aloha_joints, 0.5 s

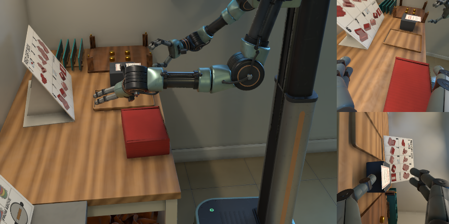R joints -21 32 64 158 -54 -135, 408 -385 120, 87 48 -12, 14 0 99, 71, tips 0 -45 145, 12 44 146, -12 43 147. L joints 9 5 83 56 -77 13, 525 90 174, 25 -76 -61, -95 -31 0, 126, tips 0 91 135, 12 -90 136, -12 -90 137. Torso joints 915. Base. Camera 430 1361 834, -4 -87 -50, -100 5 0
[0.154, 0.087, 1.453, 0.979, -1.351, 0.219, 1.00, 0.000, 0.091, 0.135, 0.012, -0.090, 0.136, -0.012, -0.090, 0.137, -0.365, 0.554, 1.115, 2.760, -0.946, -2.352, 0.57, 0.000, -0.045, 0.145, 0.012, 0.044, 0.146, -0.012, 0.043, 0.147, 0.915, 0.000, 0.000, 0.000]

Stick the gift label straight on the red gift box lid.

[0.155, 0.087, 1.452, 0.978, -1.351, 0.219, 1.00, 0.000, 0.090, 0.135, 0.012, -0.090, 0.137, -0.012, -0.090, 0.137, -0.364, 0.554, 1.115, 2.759, -0.946, -2.352, 0.57, 0.000, -0.045, 0.145, 0.012, 0.044, 0.146, -0.012, 0.043, 0.147, 0.915, 0.000, 0.000, 0.000]
